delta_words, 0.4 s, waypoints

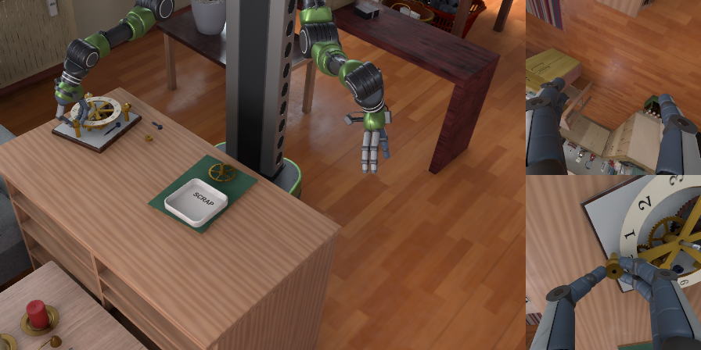R -562 1189 1557, 0 100 1, 70 0 71, 15, tips 0 -17 144, 12 15 146, -12 15 146. L 355 1016 1205, 15 88 -45, 48 33 81, 126, tips 0 75 145, 12 -74 147, -12 -74 147. Base. Camera 2073, 3 67 74, 100 -4 0

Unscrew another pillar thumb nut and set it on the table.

R up 1 near 1 cw 3 close 1t500499500i500500500m500500500 L right 0 tipaway 0 B500500500
